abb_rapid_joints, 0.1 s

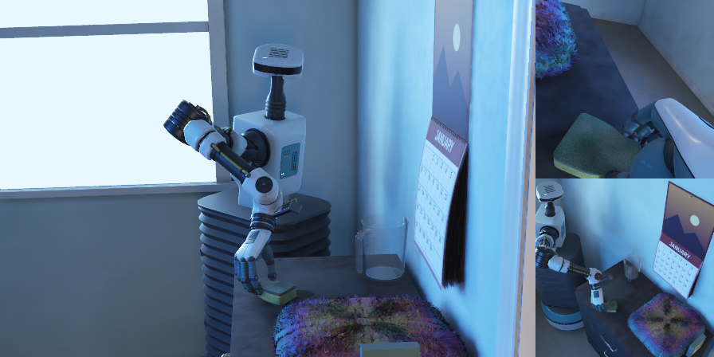R joints -18 123 99 -109 58 -54, 468 -508 894, 27 2 -96, 6 -100 0, 36, tips 15 17 125, 21 69 126, 4 66 126, -12 61 122, -28 61 110. Torso joints 225. Camera 1654 -1702 1605, -67 69 -25, 72 69 -3
MoveAbsJ [-17.6,122.7,99.2,-108.6,58.1,-53.6], vmax, fine, tool0;
g_MoveTo 35.7;
Set_thumb [15.3,16.9,125.0];
Set_index [21.1,68.8,126.4];
Set_middle [4.1,66.4,126.4];
Set_ring [-12.4,60.9,122.2];
Set_little [-27.8,61.3,109.6];
Set_torso [225.2];

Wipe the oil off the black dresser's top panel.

MoveAbsJ [-21.0,124.1,93.0,-105.5,52.1,-59.8], vmax, fine, tool0;
g_MoveTo 20.2;
Set_thumb [14.7,26.0,124.0];
Set_index [21.0,64.3,125.6];
Set_middle [4.2,63.4,125.5];
Set_ring [-12.1,58.7,121.5];
Set_little [-27.7,61.6,109.6];
